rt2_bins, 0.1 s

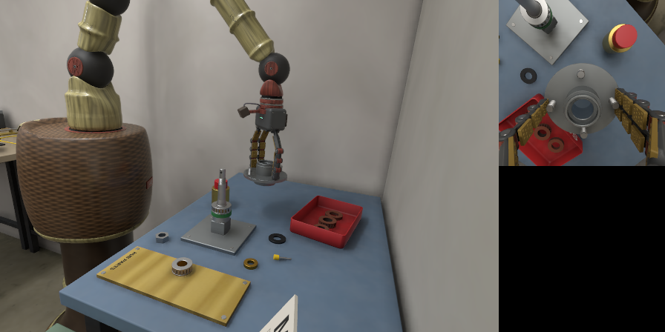R 596 -159 142, -1 1 -100, -38 92 1, 107. Base. Camera 522 -939 378, 3 96 -28, 100 -2 6

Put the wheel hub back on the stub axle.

0 122 120 144 128 128 128 65 128 128 128
